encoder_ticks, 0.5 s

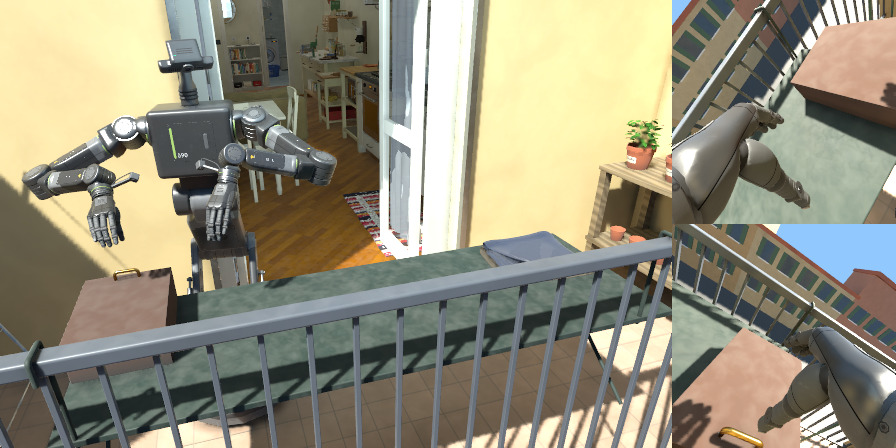R joints 38 62 -47 134 28 -60 61, 441 -189 1021, 31 19 -93, 93 15 34, 96, tips 15 -13 123, 21 106 124, 4 106 125, -12 107 122, -28 104 102. L joints 62 43 -61 125 48 -85 50, 425 109 1022, 0 0 -100, -93 36 0, 96, tips 15 12 123, 21 -105 124, 4 -106 126, -12 -106 121, -28 -103 103. Torso joints 358. Base. Camera 1763 335 1623, -90 9 -42, 11 99 -4
2478,2756,1516,3569,2365,1360,2739,96,15,-13,123,21,106,124,4,106,125,-12,107,122,-28,104,102,2749,2539,1352,3470,2597,1085,2618,96,15,12,123,21,-105,124,4,-106,126,-12,-106,121,-28,-103,103,358,0,0,2048

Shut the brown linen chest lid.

done
